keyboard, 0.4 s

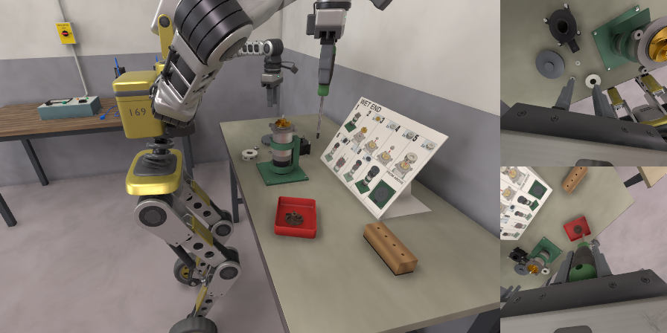R 156 116 590, -1 100 0, -34 0 -94, 32. L 85 321 1104, 0 100 -1, -47 -1 -88, 34. Base. Camera 565, -1 49 87, 100 2 0

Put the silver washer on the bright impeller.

R> x10 L> a4 f102 w21
